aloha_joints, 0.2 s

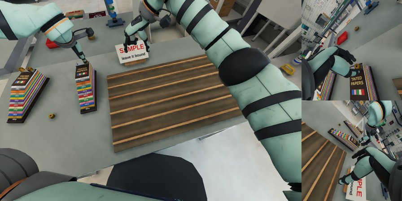R joints 98 11 -39 54 -124 103 107, 544 133 153, 0 0 -100, -16 99 0, 50, tips 13 -3 104, 12 82 105, 5 36 62. L joints 128 88 -122 114 -136 86 -104, 529 385 105, 0 -1 -100, -68 -74 1, 23, tips 13 -21 104, 20 -57 106, 5 -57 105. Torso joints 177. Base. Head 9 49. Camera 177 15 425, 48 10 -87, 15 -99 -3
[2.236, 1.534, -2.126, 1.987, -2.369, 1.497, -1.808, 0.29, 0.013, -0.021, 0.104, 0.020, -0.057, 0.106, 0.005, -0.057, 0.105, 1.705, 0.190, -0.682, 0.939, -2.172, 1.791, 1.869, 0.62, 0.013, -0.003, 0.104, 0.012, 0.082, 0.105, 0.005, 0.036, 0.062, 0.177, 0.000, 0.000, 0.000, 0.151, 0.849]

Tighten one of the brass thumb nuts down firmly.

[2.240, 1.373, -2.140, 1.856, -2.317, 1.784, -1.568, 0.29, 0.012, -0.021, 0.105, 0.020, -0.058, 0.106, 0.005, -0.057, 0.105, 1.709, 0.190, -0.682, 0.940, -2.173, 1.793, 1.871, 0.62, 0.012, -0.003, 0.104, 0.012, 0.081, 0.105, 0.005, 0.037, 0.062, 0.175, 0.000, 0.000, 0.000, 0.151, 0.849]
